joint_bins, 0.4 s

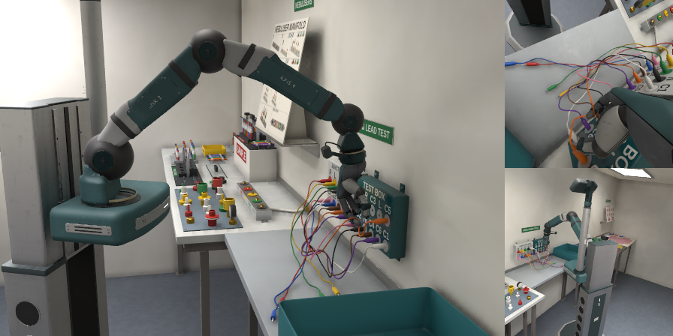R joints -13 38 83 49 -111, 650 103 191, 47 -46 -75, -36 68 -64, 16, tips 15 26 118, 16 72 121, 6 43 69. Torso joints 673. Base. Camera 652 -1091 575, -21 95 -22, 98 22 0

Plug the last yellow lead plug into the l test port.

127 129 123 132 127 136 128 122 129 127 139 127 128 129 129 128 128 128 128
